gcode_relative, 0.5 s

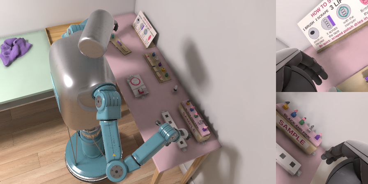R 364 -436 1003, 0 0 -100, 100 0 0, 96, tips 15 -12 123, 24 105 124, 6 106 125. L 394 625 880, 6 3 -100, -92 -39 -7, 34, tips 15 -23 124, 21 -71 126, 4 -71 125. Base. Camera -157 -846 2213, 30 51 -80, 91 -40 9

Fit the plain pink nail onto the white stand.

T2 G91 G1 X0.0 Y0.0 Z0.0 A0.0 B0.0 C0.0 S71.9
T2 M100 (thumb) 0.8 33.4 -1.1
T2 M100 (index) -5.0 -32.4 -1.6
T2 M100 (middle) 1.2 26.6 -49.2
